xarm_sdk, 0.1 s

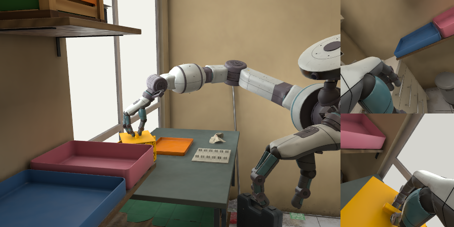R 883 -385 197, -1 0 -100, 98 19 -1, 9, tips 22 42 153, 30 71 155, 6 71 155. L 535 489 272, 21 3 -98, -97 -13 -21, 59, tips 21 -18 154, 34 -97 155, 9 -98 155. Base. Camera 788 1089 574, -5 -98 -19, -100 5 -2
right.set_servo_cartesian([883.0, -384.5, 196.7, -179.3, -0.4, 100.8])
right.set_gripper_position(62)
right.move_thumb(21.5, 41.7, 153.2)
right.move_index(30.1, 70.6, 154.9)
right.move_middle(6.2, 71.0, 155.1)
left.set_servo_cartesian([535.4, 488.7, 272.2, -168.0, 0.3, -82.4])
left.set_gripper_position(424)
left.move_thumb(20.8, -17.9, 153.5)
left.move_index(33.9, -97.4, 154.5)
left.move_middle(9.1, -98.1, 154.6)
base.move(0.0, 0.0, 0.0)

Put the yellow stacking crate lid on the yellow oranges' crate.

right.set_servo_cartesian([887.4, -418.7, 199.8, -179.2, 0.1, 90.3])
right.set_gripper_position(0)
right.move_thumb(23.2, 59.3, 148.0)
right.move_index(29.5, 58.7, 150.6)
right.move_middle(6.4, 65.0, 152.4)
left.set_servo_cartesian([535.7, 488.9, 272.1, -168.0, 0.3, -82.4])
left.set_gripper_position(427)
left.move_thumb(20.8, -18.0, 153.6)
left.move_index(33.9, -98.4, 154.5)
